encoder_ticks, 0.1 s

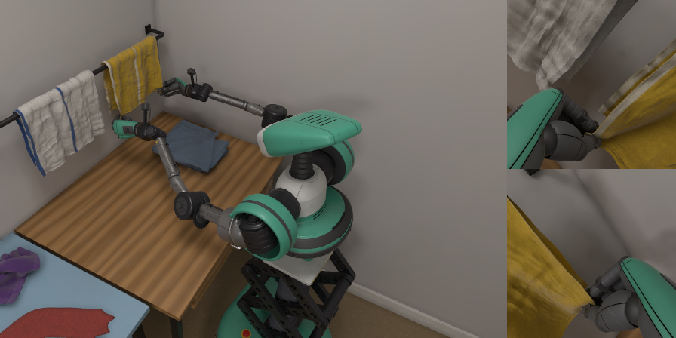R joints 95 21 -80 36 57 -17 105, 872 -184 1083, 67 68 -28, 71 -70 -1, 0, tips 14 42 124, 21 51 126, 2 46 125, -13 47 121, -27 49 109. L joints 73 -1 -32 50 -20 -44 129, 842 63 1070, 83 -50 -25, -52 -86 0, 0, tips 14 -42 125, 22 -51 126, 3 -47 126, -12 -47 122, -28 -49 109. Torso joints 217. Base. Camera -238 788 1952, 38 -63 -67, -81 -58 9
3130,2287,1139,2454,2694,1856,3240,0,14,42,124,21,51,126,2,46,125,-13,47,121,-27,49,109,2884,2037,1680,2615,1820,1549,3517,0,14,-42,125,22,-51,126,3,-47,126,-12,-47,122,-28,-49,109,217,0,0,2048

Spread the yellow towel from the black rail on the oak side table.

3129,2302,1142,2482,2660,1848,3275,0,19,75,106,19,31,116,5,38,120,-13,47,121,-27,49,109,2878,2041,1680,2633,1821,1540,3514,0,20,-78,105,19,-30,116,5,-37,120,-12,-47,122,-28,-49,109,217,-5,0,2048
